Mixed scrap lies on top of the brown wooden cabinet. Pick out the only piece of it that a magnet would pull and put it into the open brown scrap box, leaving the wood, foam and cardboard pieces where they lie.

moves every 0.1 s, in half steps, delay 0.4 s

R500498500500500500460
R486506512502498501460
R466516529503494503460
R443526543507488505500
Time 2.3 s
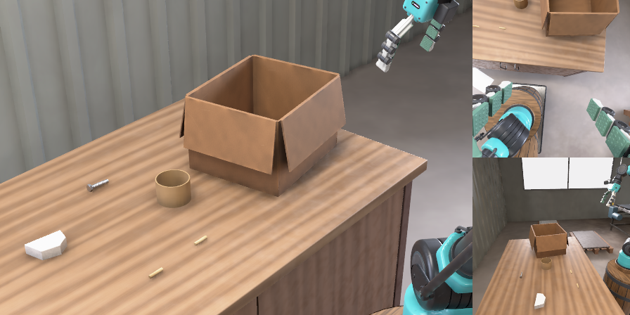C530 R575644594478593529575497566116

R425532553510484508460
R417536554511482511460
R410538553512478514461
R410538549513476516500
R408536548510476517500
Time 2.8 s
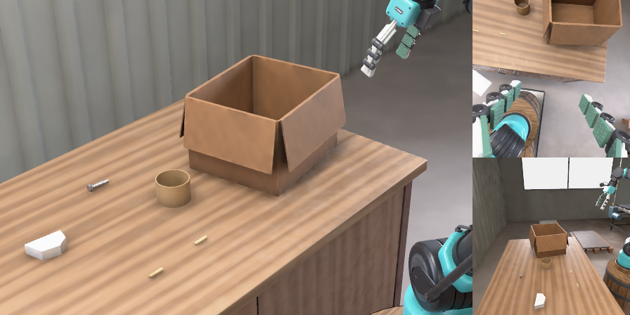C530 R566649601475592531571496570088

R407536545510474517500
R406538543511472515500
R407540541507470514500
R407538541505470513500
R406538538502468510500
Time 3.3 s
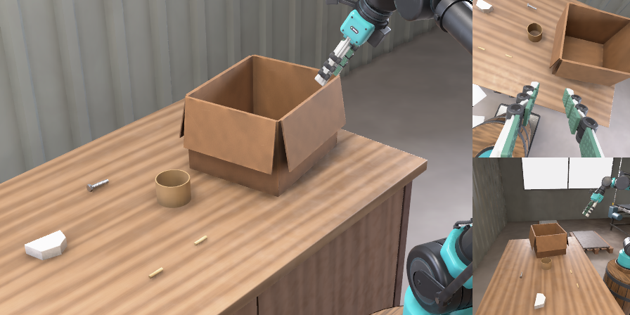C530 R541660615457585532555496583042

R406538537500468504500
R406538537498468504500
R405538536499468502500
R405540536499468502500
R405540536499468502500
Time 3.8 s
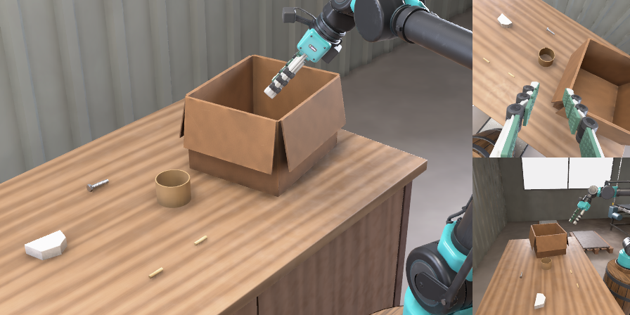C530 R514671627441578521530497595042

R406540537499468502500
R405540534500468500500
R405538534498468499500
R405538534498468499500
R407540535499470497500
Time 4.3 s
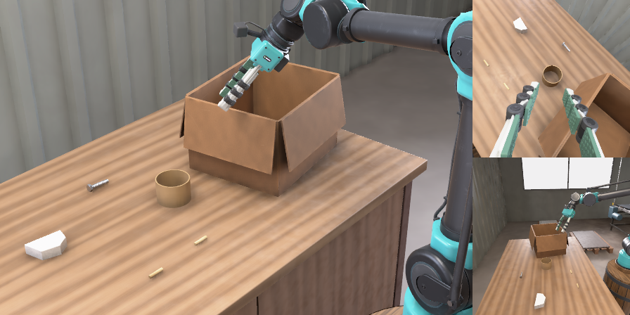C530 R488683636437578502500498600042

R408540533500472496500
R408542533503474493500
R408544533504476491500
R411546532505478489500
R411548530505480489500
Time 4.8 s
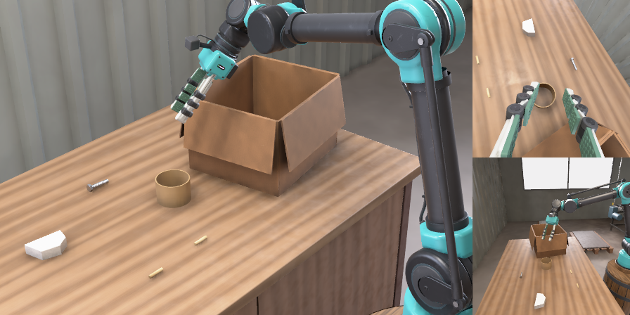C530 R462695646441579483471499596042

R410550527507482490500
R412552528506484492500
R416556523505488493500
R425560518504494495500
R440558509
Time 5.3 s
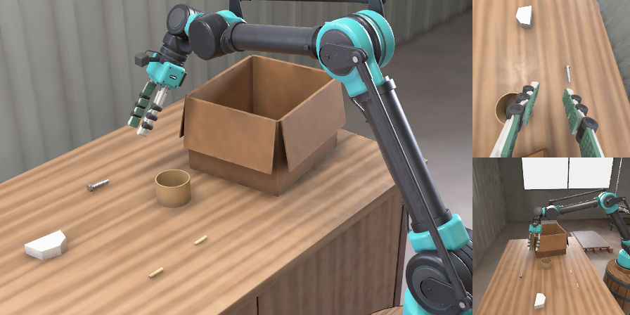C530 R436709655455585474450501587042

R460552503502500501500
R479534498
R494512498
hold
hold
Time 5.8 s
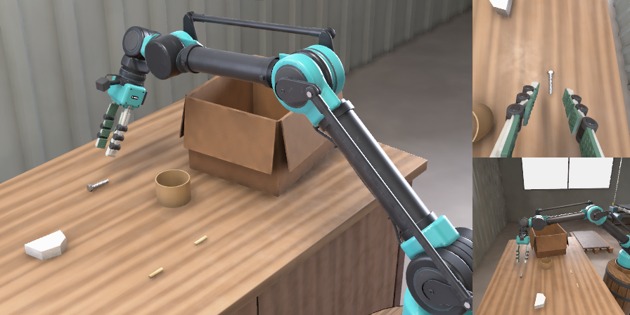C530 R416725661462588473444501583042

R501496498
hold
R501494498
R503492497
hold
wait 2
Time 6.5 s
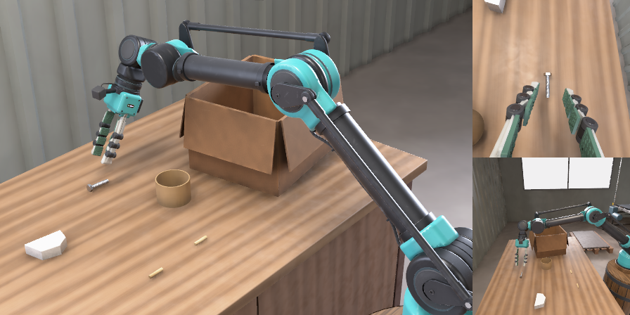C530 R414729660461588473444500583042

R496516494500498500500
R491536490500496500500
R489544489502494501500
R491542490502494501500
R494536489501496498500
R493532491
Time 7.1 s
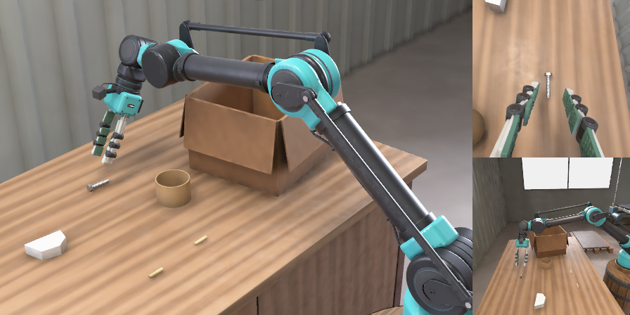C530 R414730660462588473443500582042

R494526493500498500500
R496518494
R498508495
hold
hold
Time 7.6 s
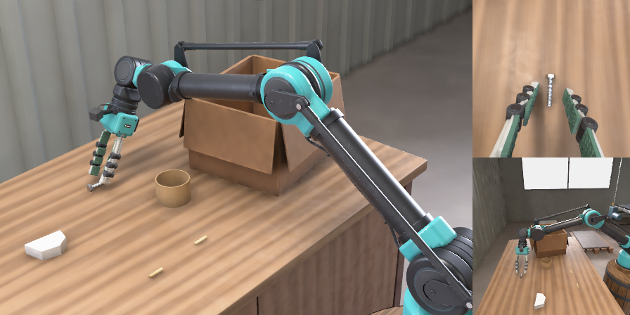C530 R411742658463589472440500580042

R501498498500500500490
R501498498500500500490
R501498498500500500490
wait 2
R501498498500500500467
hold
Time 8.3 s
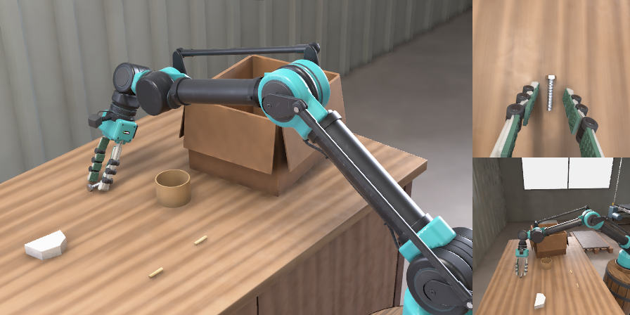C530 R411745657463589472439500580042

hold
hold
hold
hold
hold
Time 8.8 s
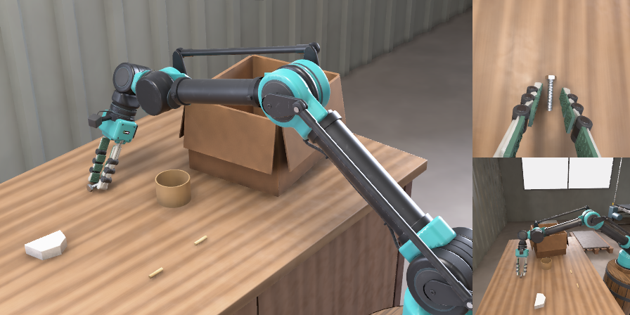C530 R411745657463589472439500580028

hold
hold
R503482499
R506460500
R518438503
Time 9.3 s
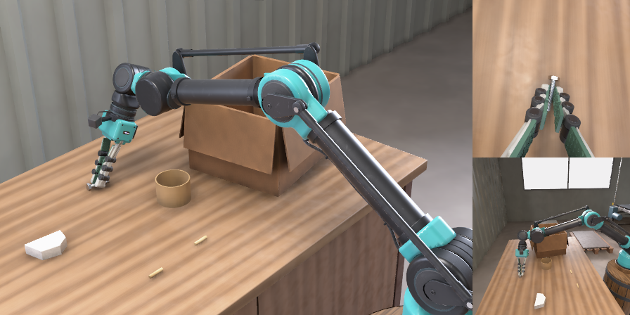C530 R411745657463589472439500580008

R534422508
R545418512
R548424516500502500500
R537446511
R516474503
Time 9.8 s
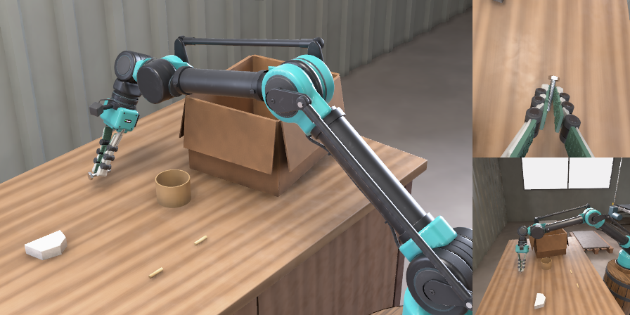C530 R413735658463589472439500580008

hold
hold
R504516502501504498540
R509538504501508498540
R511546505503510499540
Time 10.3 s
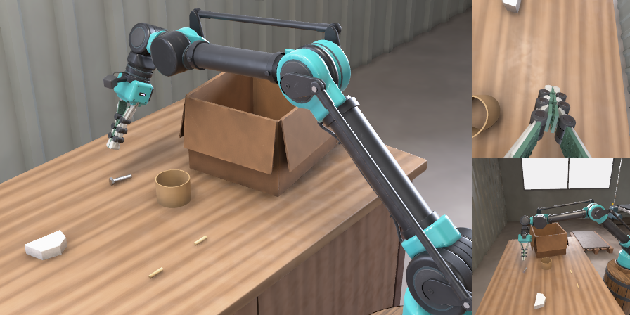C530 R422722660463589472440500580000

R510546507503510497540
R508546506503510497540
R507544503502510496535
R506540500
R502534501501502498500
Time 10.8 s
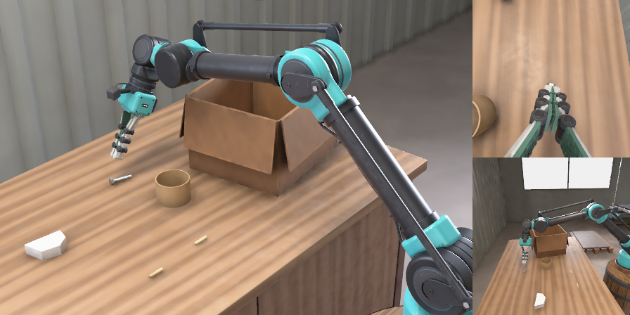C530 R423731662462589475445500583002

R502528501
R501522498
hold
R501500498
hold
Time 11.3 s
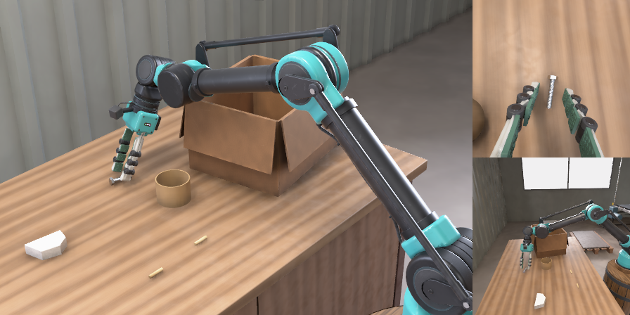C530 R424743663463590478450500587041

hold
R501500498500500500490
R501500498500500500490
R501500498500500500490
hold
R501500498500500500461
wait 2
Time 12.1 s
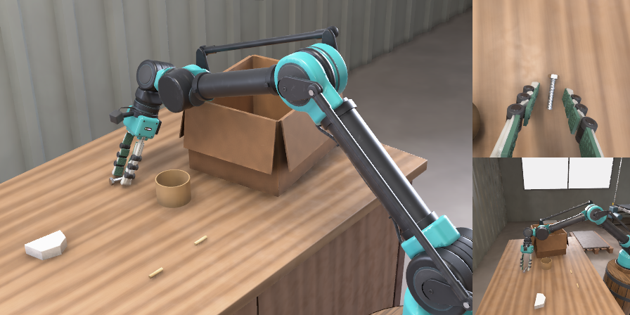C530 R424745663463590479450500587041

hold
hold
R501500498
hold
hold
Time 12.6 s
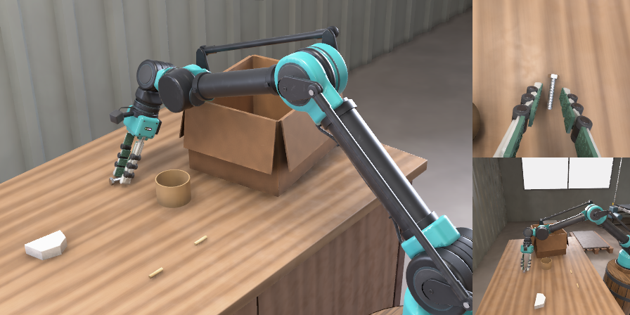C530 R424745663463590479450500587031

hold
hold
R501486498
R503466499
R506442500
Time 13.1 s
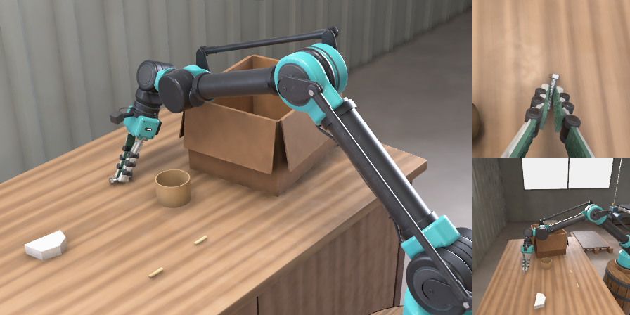C530 R424745663463590478450500587008

R514422502
R520416504
R522422505
R516442503
R509472499
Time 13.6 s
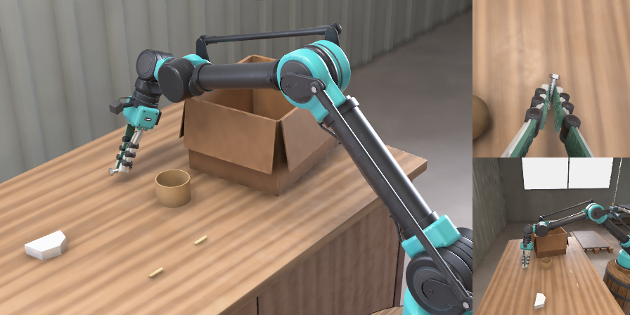C530 R425737663463590478450500587008

hold
hold
hold
R511462500500502500500
R522426505500504500500
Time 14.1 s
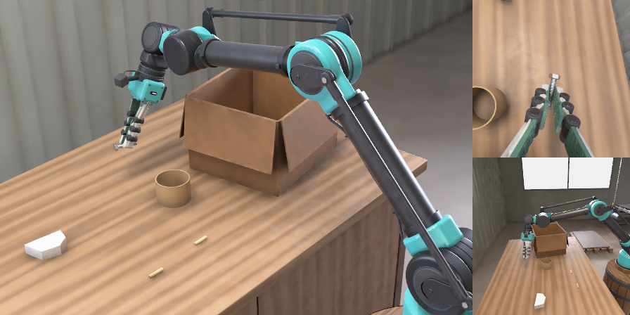C530 R429723664463590479450500587008

R533406510502506501500
R539404510502508501500
R551406513500508500500
R562414517500508500500
R575428523500508500500
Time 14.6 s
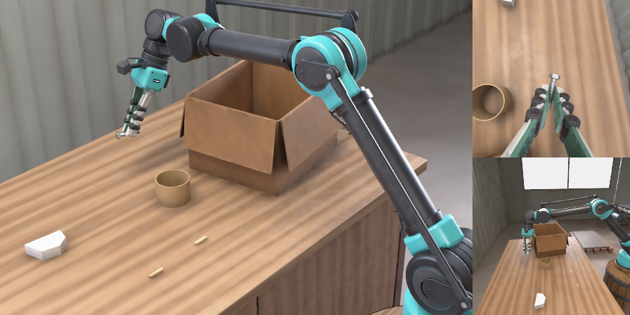C530 R432713665463590479452500588008

R585442525500508500500
R591458527500510500500
R597472528500510500500
R599484529500510500500
R600492529500510500500
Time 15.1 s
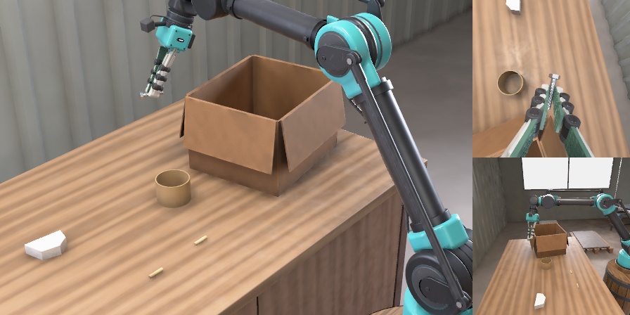C530 R449690671461591482459500591008

R600496529501508498500
R600500529502508496500
R596514530502508494500
R589534527502508494500
R569560521500508494500
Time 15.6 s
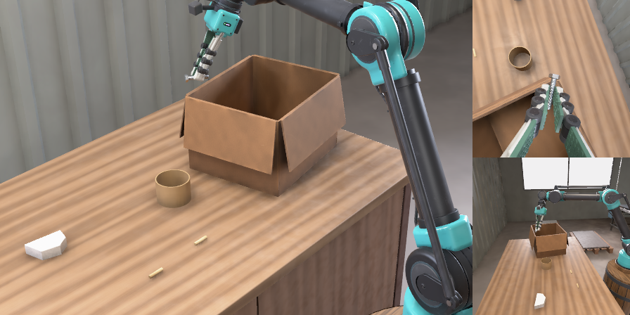C530 R476686680459590486467500595008

R548580514500508494500
R519594506500508494500
R500598500500506494500
R486598496502504494500
R483596493502502494500
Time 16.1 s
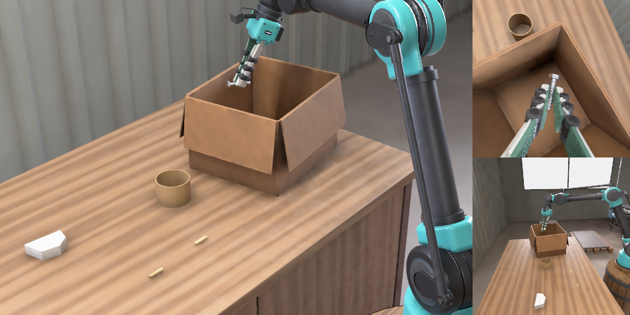C530 R499696687461592490475500597008

R483588493
R485578494502500496500
R488566497
R489554495
R491542496
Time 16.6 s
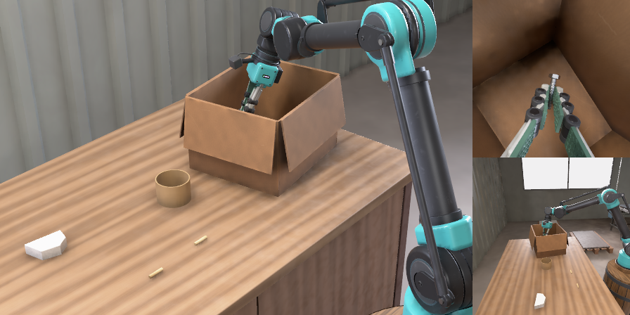C530 R498724687465593493479500598008

R493530495
R497514497
hold
R501496498
hold
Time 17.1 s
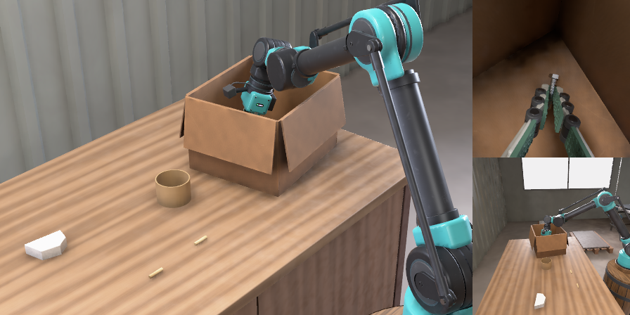C530 R495741687466594493479499598008

R501496498500500500532
hold
hold
hold
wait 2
R501492498
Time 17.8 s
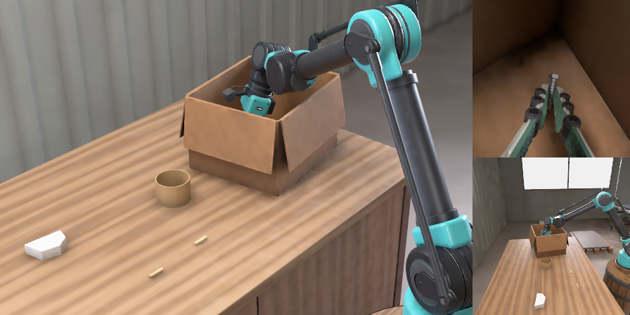C530 R494743687466594493479500598013

R505468498
R511438500
R515412500499500502500
R517398501498500504500
R519392501498500510500
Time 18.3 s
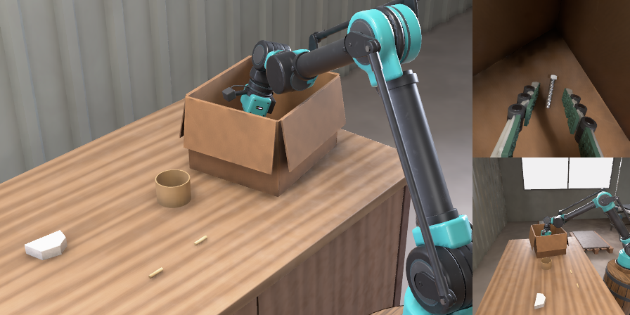C530 R495742687466594493479500598040

R519390501497500516500
R518390499496500520500
R519392495495500522500
R524394484497500523500
R528396475497500523500
